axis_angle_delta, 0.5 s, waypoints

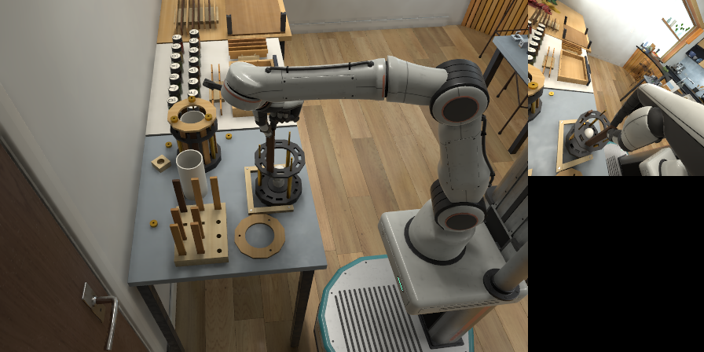R 503 -261 1169, -3 -4 -100, -63 -78 5, 0, tips 22 54 176, 23 79 178, 9 64 90, -15 61 79, -31 59 72. Base. Camera 618 544 1950, -8 -63 -77, -99 12 0

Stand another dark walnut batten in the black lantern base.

position: -0.1 -0.3 -8.0; rotation: 1.00 -0.06 0.00 1.0; thumb: 0.1 1.1 -0.4; index: 0.2 -1.1 -0.4; middle: 0.0 0.0 0.0; ring: 0.0 0.0 0.0; little: 0.1 0.0 0.0
